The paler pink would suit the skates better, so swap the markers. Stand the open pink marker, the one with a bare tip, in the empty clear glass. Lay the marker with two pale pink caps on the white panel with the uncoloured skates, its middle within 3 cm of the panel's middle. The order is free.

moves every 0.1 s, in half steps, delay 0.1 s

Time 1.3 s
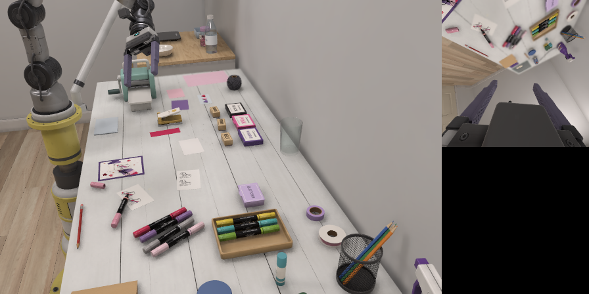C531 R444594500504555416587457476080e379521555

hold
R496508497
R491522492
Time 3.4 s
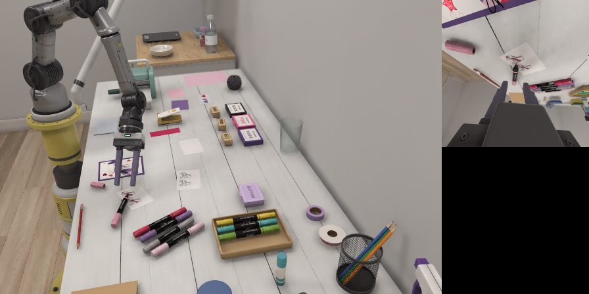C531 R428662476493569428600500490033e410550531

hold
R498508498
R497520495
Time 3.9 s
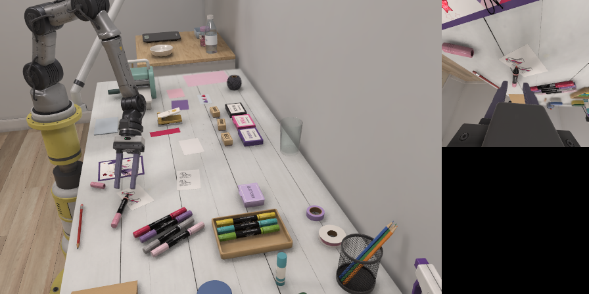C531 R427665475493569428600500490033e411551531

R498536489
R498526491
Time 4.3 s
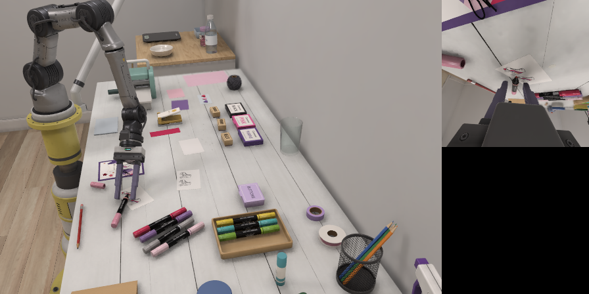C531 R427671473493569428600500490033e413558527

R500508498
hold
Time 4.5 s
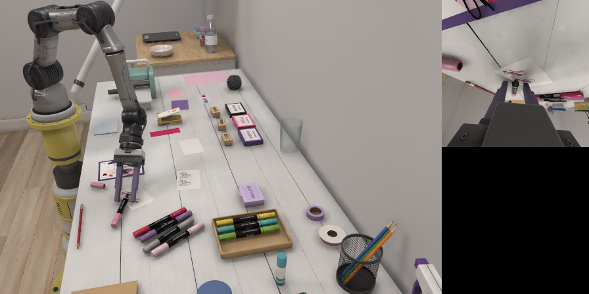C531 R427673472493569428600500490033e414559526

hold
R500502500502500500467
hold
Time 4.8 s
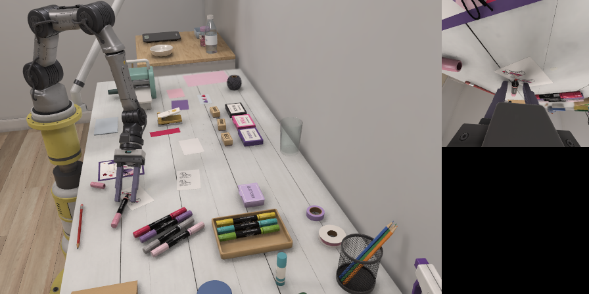C531 R427673473493569428600500490033e414559526

R498502500
hold
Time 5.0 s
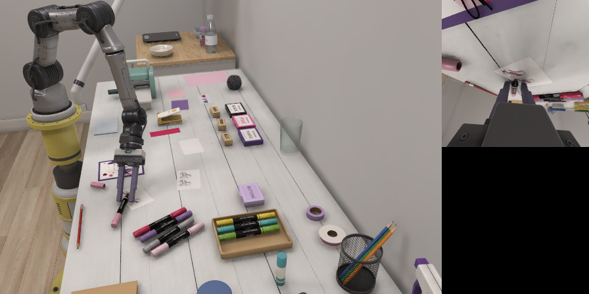C531 R427673472493570429600500490017e414559526

hold
hold
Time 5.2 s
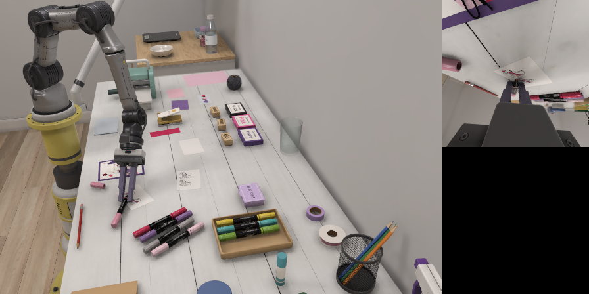C531 R427673472493570429600500490014e414559526

hold
R500486500
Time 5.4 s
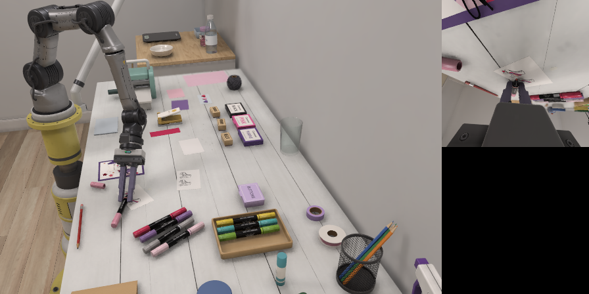C531 R427673472493570429600500490014e414559526

R502466502
R513442505498500498500
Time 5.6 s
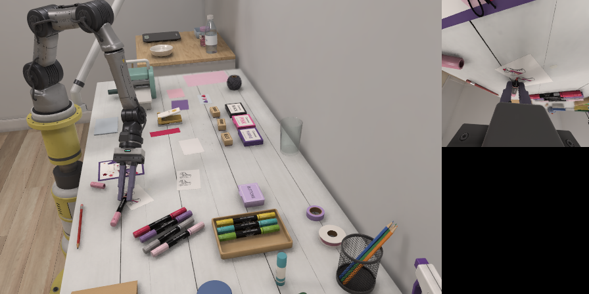C531 R427671473493570429600500490014e413558527

R522424511497500495500
R535412518499502487500
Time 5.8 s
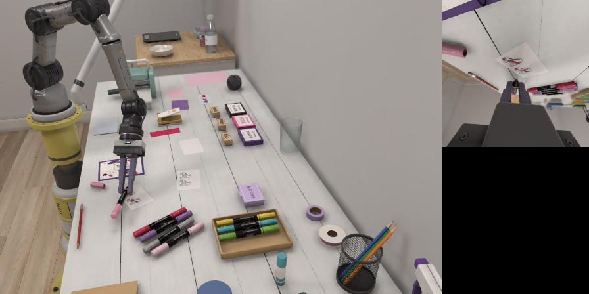C531 R429664474494569428600499490014e411553528

R550410523499502475500
R561418529499504465500
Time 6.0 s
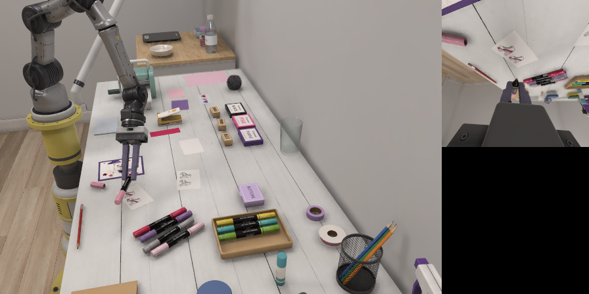C531 R433654476498569428599492490014e407546532

R566426534499504455500
R574434536504504450500
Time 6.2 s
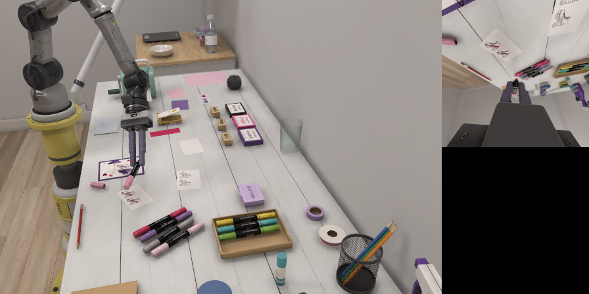C531 R440645479507569428597478488014e403540537

R576442536509504447500
R580450539515504446500
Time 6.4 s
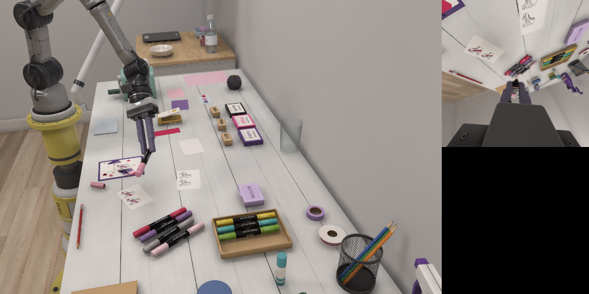C531 R446640483516568429592464487014e398536541

R581454542519504447500
R583458542525504450500
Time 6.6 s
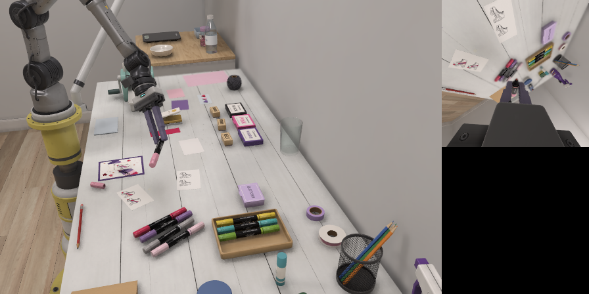C531 R457633488532567433580443481014e394534544

R585462540530502453500
R585466542534502456500
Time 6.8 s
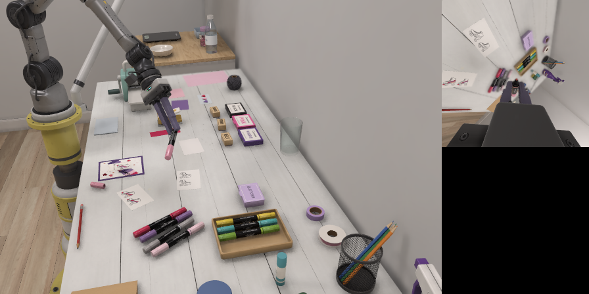C531 R466628493544567440568431474014e391534545

R587470543537502459500
R589472543542502464500
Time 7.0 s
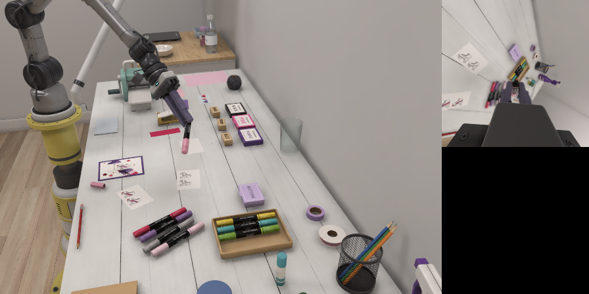C531 R476625498554566448556426463014e390534546

R587476545546504467500
R587478545549504471500
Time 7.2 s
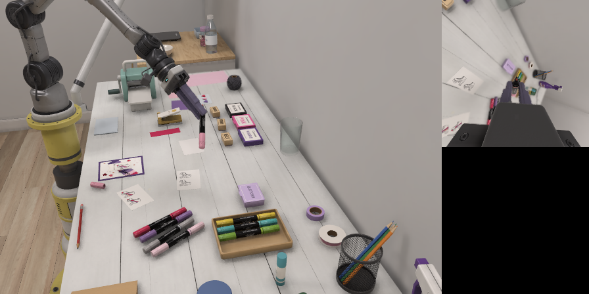C531 R485622503562567459546427450014e391535546

R585480542548502477500
R565486530537502487500
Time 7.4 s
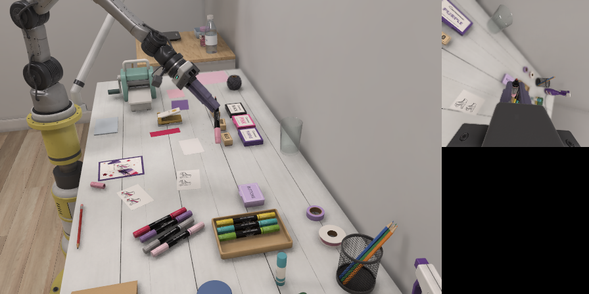C531 R495619508568567470538433436014e394535544

R543492519524500493500
R534494515520500494500
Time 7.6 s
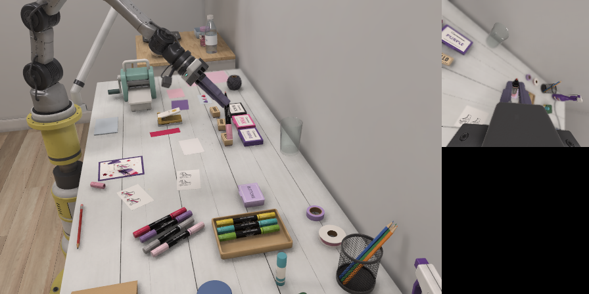C531 R500618510570568477535439429014e400532542

R532490515519502496500
R532494515519502496500
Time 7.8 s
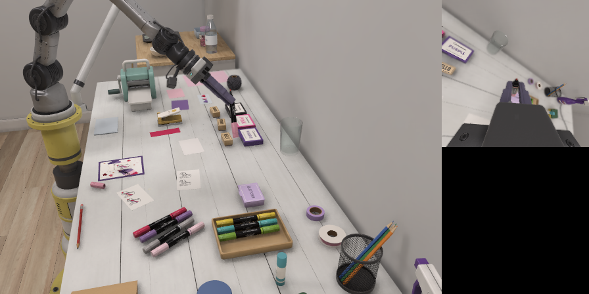C531 R504618512571568482534444424014e404531541

R536490516519500496500
R539490518523500499500
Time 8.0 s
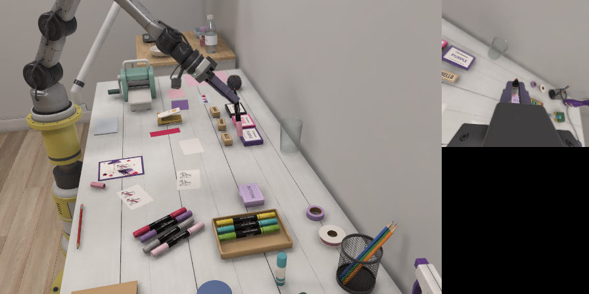C531 R508618515573568488533451419014e406531540

R543492521525502499500
R544494522527504499500
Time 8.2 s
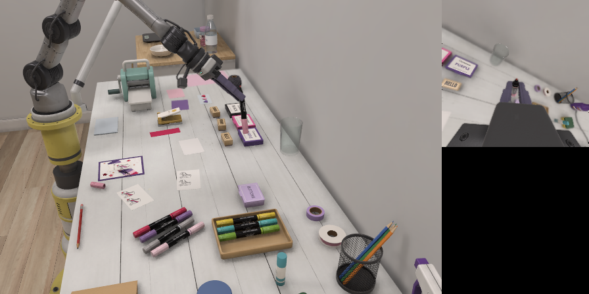C531 R512617517572569494533458415014e408533539

R552494525528504502500
R570494535536504504500
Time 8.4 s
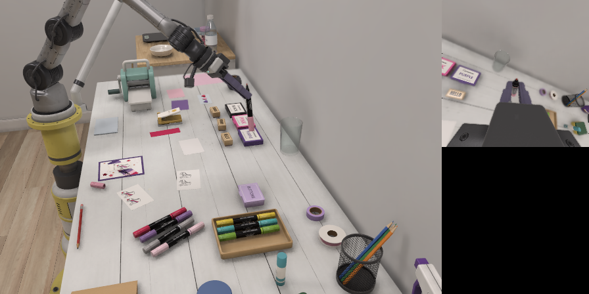C531 R517616519572569500531467411014e411535539

R589494543540504506500
R596498547533504507500
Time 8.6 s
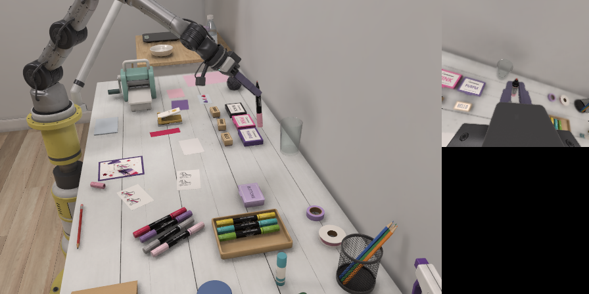C531 R526616524571570509531481407014e416539538

R594502548523504505500
R589504545514502503500
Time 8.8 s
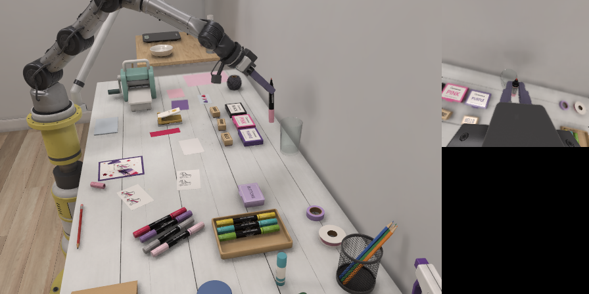C531 R536616529568571516530492405014e424548537

R576506536
R556506526502502498500
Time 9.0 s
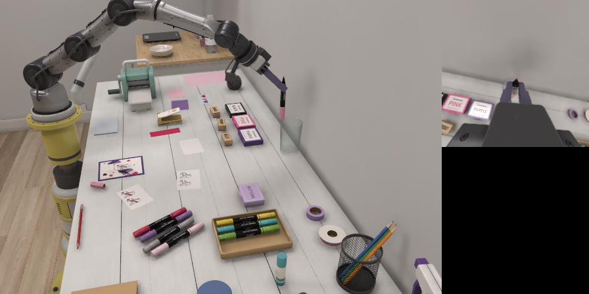C531 R545617534567572518530496405014e431557538

R537502518
R519500508
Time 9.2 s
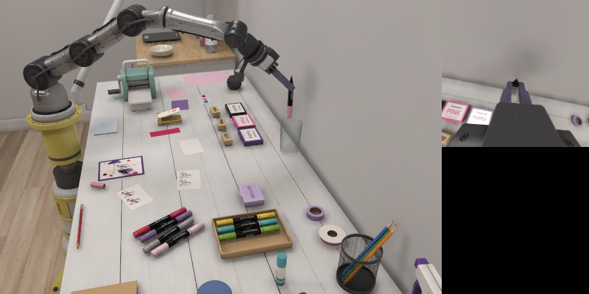C531 R550618537567572518529497404014e436565540

hold
R500500500
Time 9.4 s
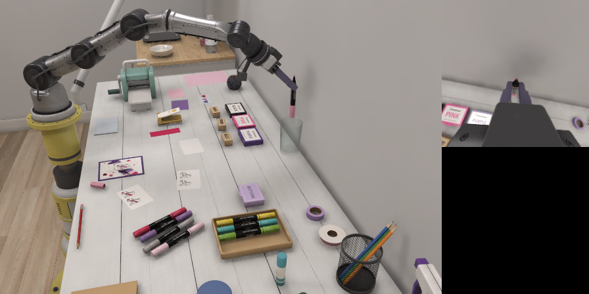C531 R552618537568571518529497404014e438568540

hold
R500504500
R500514500
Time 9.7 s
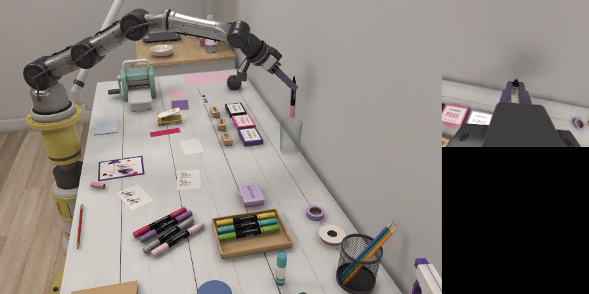C531 R552618537568571518529497404014e438568540

R500528498
R502544498
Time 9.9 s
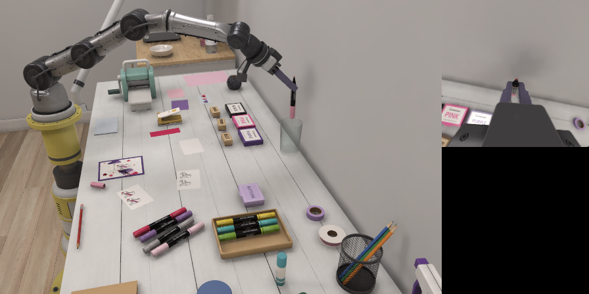C531 R552619537568571518529497404014e438568540

R502560498
R502572498
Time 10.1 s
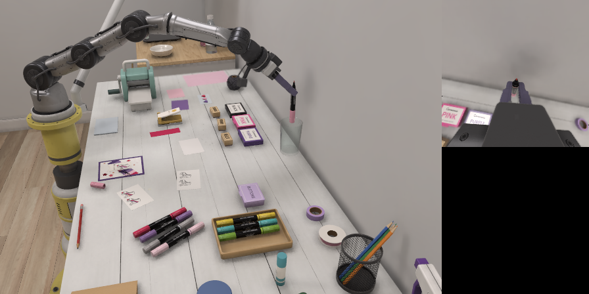C531 R552624537568571518529497404014e439569540

R502574498
R502568498
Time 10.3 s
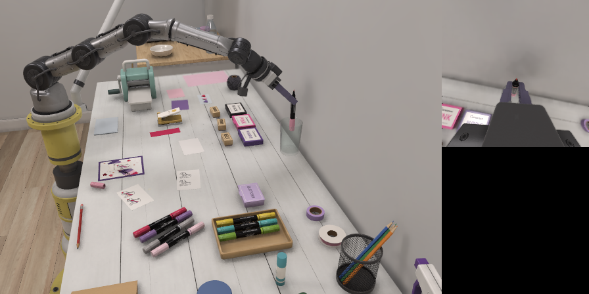C531 R552632537568571518529497404014e440572539

R500558498
R500542498
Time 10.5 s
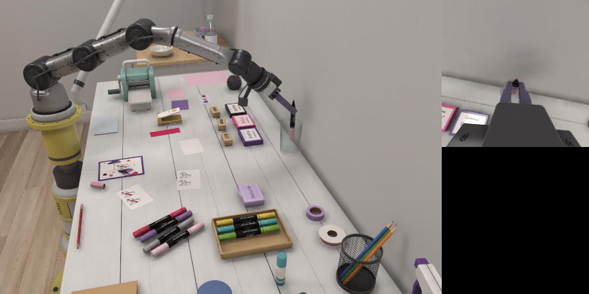C531 R552638537568571518529497404014e441575539

R500528498
R500520498
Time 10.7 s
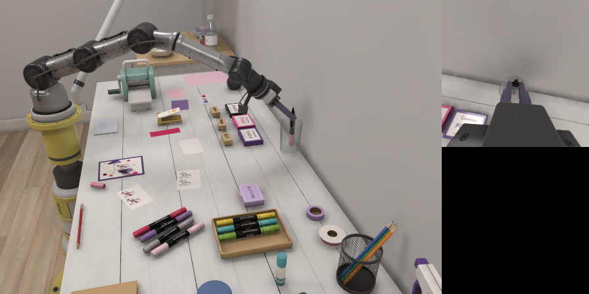C531 R553643537568571518529497404014e442578539

R502514500
hold
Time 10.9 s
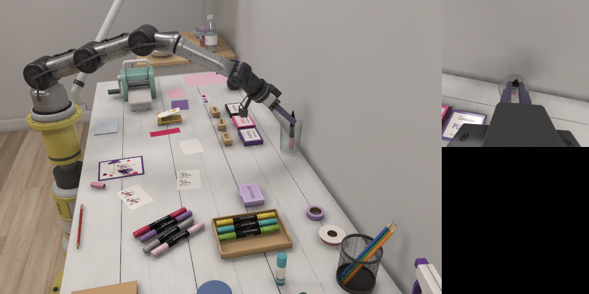C531 R553646536568571518529497404014e442579539

R500502500
hold
